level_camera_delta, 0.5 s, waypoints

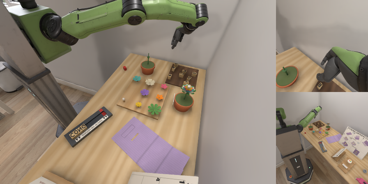R 203 379 721, -29 96 -1, 13 5 99, 19, tips 15 23 124, 16 71 125, 6 43 74, -10 40 66. Base. Camera 565, 0 74 67, 100 1 0

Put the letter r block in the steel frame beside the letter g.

R541577476507551504499t500500500i500500500m500500500r500500499 B500500500
